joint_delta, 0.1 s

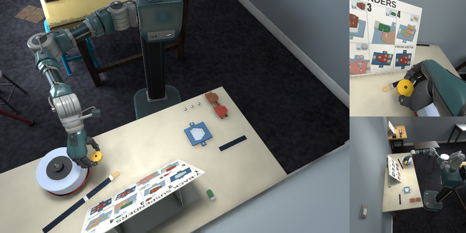R joints 87 67 -84 88 75 -56 49, 641 -339 155, 8 28 -96, 95 -30 -1, 35, tips 14 20 124, 21 72 125, 4 70 126, -12 64 122, -27 66 109. Torso joints 627. Base. Camera 969 -130 954, -48 14 -87, 21 98 4

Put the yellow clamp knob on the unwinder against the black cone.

R490520536396644504251485t502524494i499484496m500492498r500501500l499501500 B500500500
